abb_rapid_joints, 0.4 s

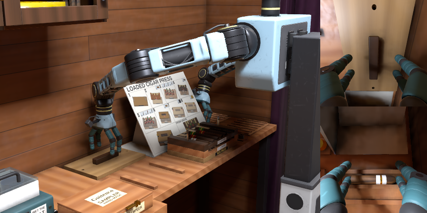R joints 65 41 -96 40 125 -66 -14, 538 -324 26, -2 46 -89, 100 0 -3, 89, tips 19 -53 132, 19 52 132, -19 56 131, -19 -56 131. L joints 74 40 -100 65 -93 67 26, 552 294 57, 0 0 -100, 100 -1 0, 85, tips 19 51 131, 19 -51 131, -19 -50 131, -19 51 131. Torso joints 864. Base. Camera -542 1417 617, 58 -78 -25, -80 -60 -1
T_ROB_R: MoveAbsJ [65.1,40.8,-96.4,40.4,125.5,-65.9,-14.1], vmax, fine, tool0;
T_ROB_R: g_MoveTo 88.9;
T_ROB_R: Set_thumb [18.6,-52.9,131.7];
T_ROB_R: Set_index [18.6,52.2,132.3];
T_ROB_R: Set_middle [-18.6,56.4,131.1];
T_ROB_R: Set_ring [-18.6,-56.2,131.2];
T_ROB_L: MoveAbsJ [74.5,40.3,-100.2,65.2,-92.8,66.8,26.3], vmax, fine, tool0;
T_ROB_L: g_MoveTo 85.2;
T_ROB_L: Set_thumb [18.7,50.6,131.5];
T_ROB_L: Set_index [18.6,-50.8,130.9];
T_ROB_L: Set_middle [-18.6,-50.4,131.3];
T_ROB_L: Set_ring [-18.6,50.7,131.2];
Set_torso [863.9];
Set_base [0.0,0.0,0.0];

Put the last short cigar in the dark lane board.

T_ROB_R: MoveAbsJ [71.8,58.8,-100.9,71.1,119.7,-60.4,-1.0], vmax, fine, tool0;
T_ROB_R: g_MoveTo 83.3;
T_ROB_R: Set_thumb [18.6,-50.9,132.2];
T_ROB_R: Set_index [18.6,48.9,132.6];
T_ROB_R: Set_middle [-18.6,48.0,132.8];
T_ROB_R: Set_ring [-18.6,-48.1,132.9];
T_ROB_L: MoveAbsJ [74.7,40.6,-100.2,65.8,-92.9,66.9,26.5], vmax, fine, tool0;
T_ROB_L: g_MoveTo 85.6;
T_ROB_L: Set_thumb [18.7,50.8,131.5];
T_ROB_L: Set_index [18.6,-51.1,130.5];
T_ROB_L: Set_middle [-18.6,-50.7,131.3];
T_ROB_L: Set_ring [-18.6,51.1,131.2];
Set_torso [862.6];
Set_base [0.0,0.1,0.0];
